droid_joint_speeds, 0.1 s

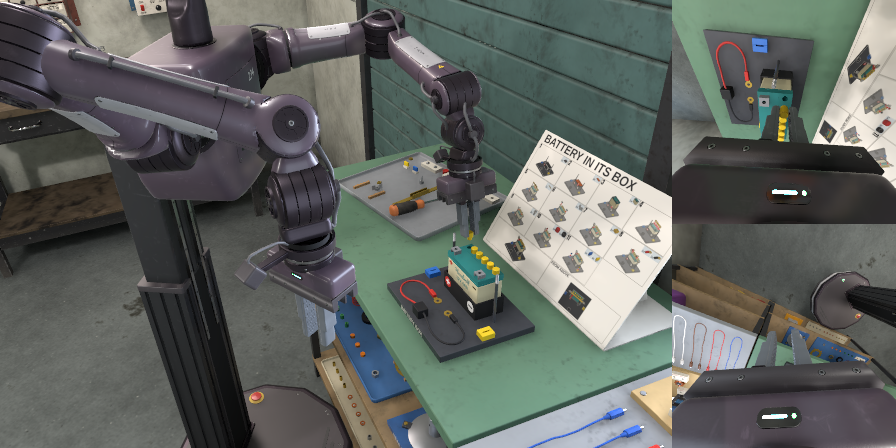R joints 5 131 -14 121 -61 32 62, 355 -431 294, 0 1 -100, -87 50 1, 21. L joints 94 22 -104 82 -66 5 91, 558 45 158, 10 -18 -98, 86 50 0, 12. Torso joints 839. Base. Camera 530 -984 814, -21 83 -52, 98 19 -8

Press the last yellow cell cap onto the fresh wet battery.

[0.00, 0.00, 0.00, 0.00, 0.00, 0.00, 0.00, 0.81, 0.01, 0.04, 0.00, 0.01, 0.00, 0.01, -0.02, 1.00, 0.000, 0.000, 0.000, 0.00]
